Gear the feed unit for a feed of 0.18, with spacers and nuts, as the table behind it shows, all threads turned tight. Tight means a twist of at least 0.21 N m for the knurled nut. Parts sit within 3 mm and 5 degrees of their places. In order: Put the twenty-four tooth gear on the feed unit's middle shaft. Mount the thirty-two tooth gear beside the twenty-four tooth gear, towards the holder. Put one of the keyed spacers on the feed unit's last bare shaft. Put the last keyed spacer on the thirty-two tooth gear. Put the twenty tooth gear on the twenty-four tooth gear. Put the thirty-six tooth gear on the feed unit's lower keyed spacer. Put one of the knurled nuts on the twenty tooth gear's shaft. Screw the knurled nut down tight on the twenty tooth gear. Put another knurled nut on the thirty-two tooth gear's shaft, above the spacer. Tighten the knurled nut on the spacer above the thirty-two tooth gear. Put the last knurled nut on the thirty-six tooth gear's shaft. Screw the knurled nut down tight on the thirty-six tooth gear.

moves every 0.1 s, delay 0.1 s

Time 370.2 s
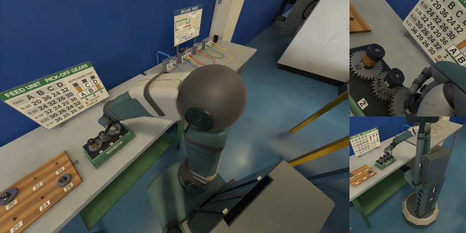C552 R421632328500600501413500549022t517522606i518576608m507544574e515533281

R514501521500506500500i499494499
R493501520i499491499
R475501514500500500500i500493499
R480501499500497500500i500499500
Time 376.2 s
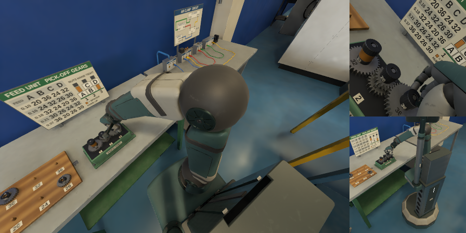C552 R423632329500600502412499548027t517521606i515583610m507544574e515533280

Ri499487497
Ri500486496
Ri500485495
Ri500484495
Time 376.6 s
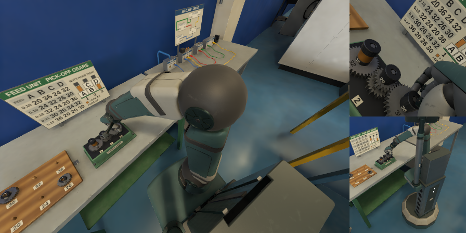C552 R423632329500600502413499549026t517521606i515580609m507544574e515533280

R506501501i501483495
Ri501482494
Ri502481494
Ri502481493
Ri502480493
Ri502479492
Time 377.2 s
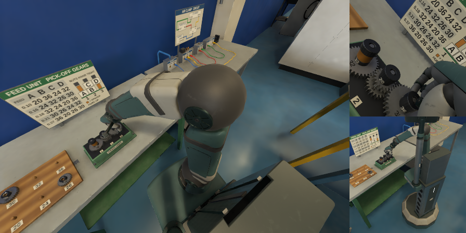C552 R423632330500600502413499549025t517521606i516578609m507544574e515533280

hold
Ri503478491
hold
Ri503477490
hold
Ri504477489
Ri504477489
Ri504476488
hold
R507501499
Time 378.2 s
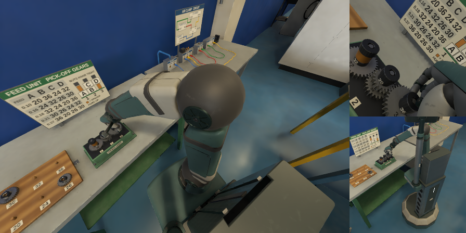C552 R422633330500600502413499549024t517521606i516576608m507544574e515533280

R501502503499501500500i505475487
R496502507500500499500
R498501505502496497500
R503499502506491497500i503485490
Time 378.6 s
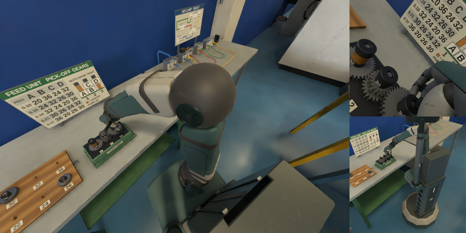C552 R420633332501600501413500549019t517521606i518567605m507544574e511534282

R505498500508488497500i502488492
R505498499509487497500i501490493
R505499499510487498500i501491494
R505499499510487498500i500493495
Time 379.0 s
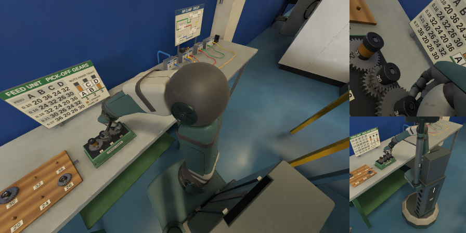C552 R420634333506599512406501535018t517521606i518564604m507544574e511534283

R505499499510487498500i500494496
R504499499510488498500i500495497
R504499499508490499500i499496498
R503499499507492500500t500505500i499498501
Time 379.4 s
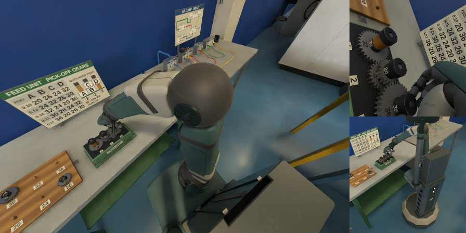C552 R420633334505596527401501516019t517521606i518566604m507544574e511534282

Ri499501502
Rt500505500i499502502
R501501499t501504500
Rt501503500i500501501
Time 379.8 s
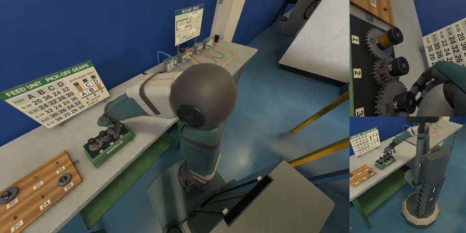C552 R420633334503594533400500510016t517526606i517569607m507544574e512534281

Rt501503500
Rt500501499i501497499
Rt501508497i502490496m500500498
Rt501514494i503484493m500500497
Rt501515494i502484493m500500497
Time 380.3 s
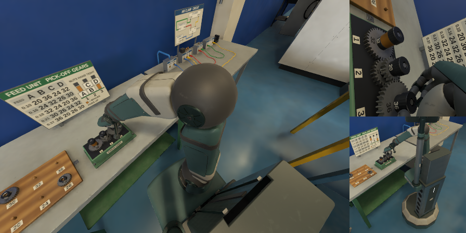C552 R420633334503594533400500510012t517529606i518569607m507544573e512534281

Rt502516493i503484493m500500497
R500500500497504500500i503484493m500500497
R500500501493508501500m500500497
R500500500491511501500m500500497
R501500501490513502500
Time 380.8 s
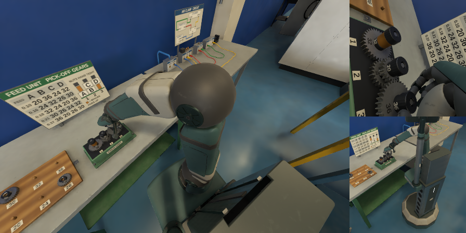C552 R420633334505596528401500515012t517529606i518568607m507544568e511534282

R501500501490515503500m500500497
R501500502490515503500
R502500502490515503500
R502500502490516504500m500501498
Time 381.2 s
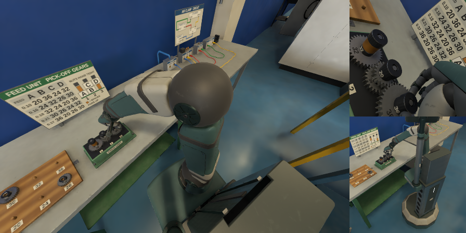C552 R420634333505599513406500535012t514529607i518568607m507544565e511534282

R502500503490516505500
R503500503491516505500t507517491
R503499503491515505500
R502499502492515506500
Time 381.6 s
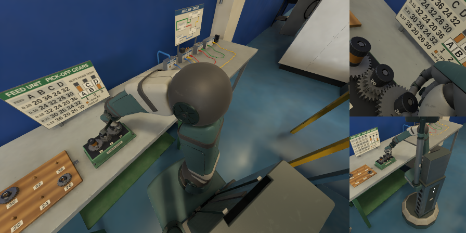C552 R420634333499600498416501555012t513529606i519567607m507545563e511534282

R502498502492515507500t508516493
R502498503492516508500
R502498502493515508500
R502498502493514508500
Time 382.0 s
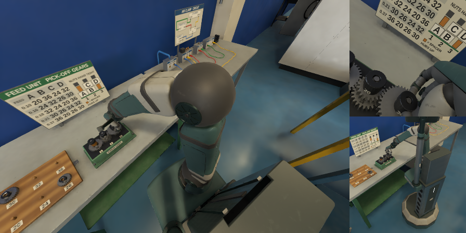C552 R420634333488598487430501572011t513530606i519567607m507545563e512534282

R501498502494513508500
R501498502496510507500t510515492
R500498502498505504500
R500498502500502502500
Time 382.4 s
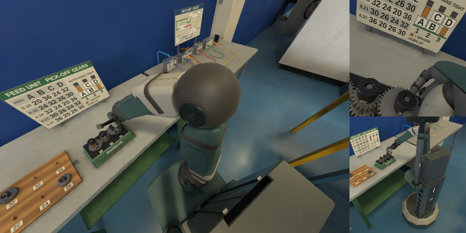C552 R420634332475595481444502583010t512531606i518567607m507545563e513534281

hold
hold
R500500499500500500500
hold
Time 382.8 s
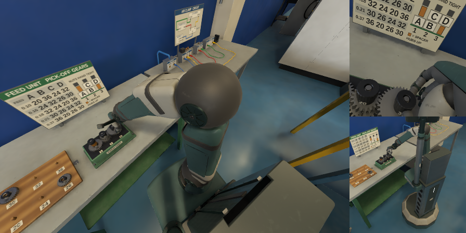C552 R420634332473594481445502584010t512531605i518567607m507545563e513534281

Rt506514494
hold
Rt505511496i501488495
R500498502t503504498i501495498
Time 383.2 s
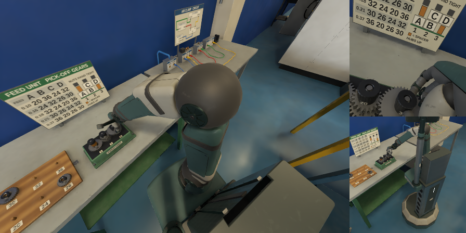C552 R420634332473594480445502584010t511531605i518567607m507545563e513534281

R500497503t501499500i501500500
R500497503t501497500i501503500
Rt501495500i500505500
R501497502501500501500t503490501i499507500m500499504
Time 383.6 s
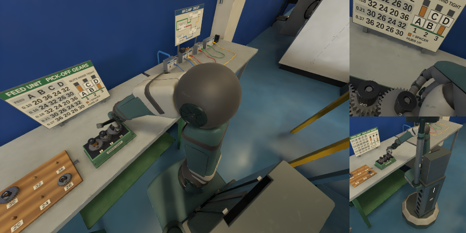C552 R420634333473594481446502584013t511529606i518569607m507545563e513534281

Rt505490502i499503500m500498507
Rt504494500i499501500m500498507
Rt503499500m499500506
Rm499501504
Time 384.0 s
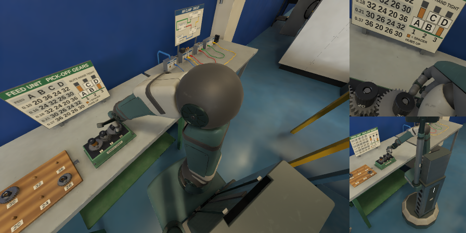C552 R420633333473594481446501584024t516519607i517574607m507543570e514534281

Rm500501503
R500499500
R500498500m500500501
R500491499
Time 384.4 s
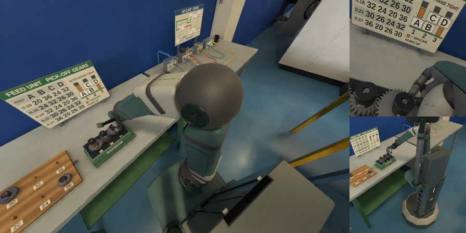C552 R420633333473594481446501584024t516520607i517574607m506544574e514534281

R500481499500499499500
R500467497502495497500
R501457495504491495500
R502455490505488493500
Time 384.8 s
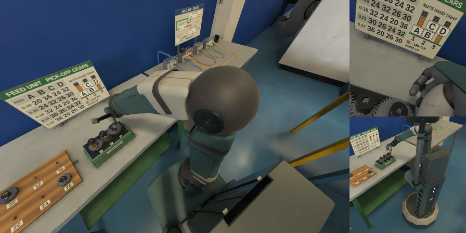C552 R421623332476595482442501581023t516520607i517574607m506543574e518533278

R503459486505487493500
R503469486504489495500
R502479489503492497500
R500489495
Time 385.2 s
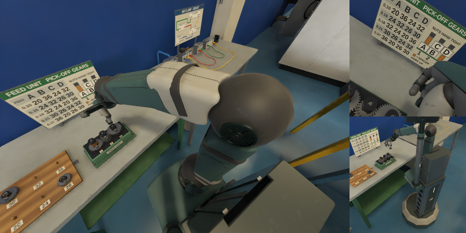C552 R422607327487598486429501571023t516520607i517574607m506543574e525533274

hold
R499500499
hold
hold
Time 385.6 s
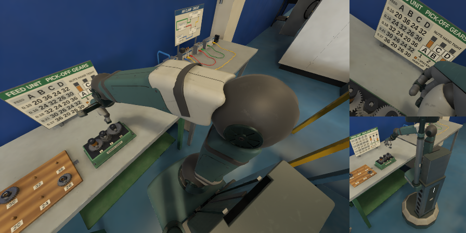C552 R422605326488598487428501569023t516520607i517574607m506543574e526533273

hold
hold
hold
hold
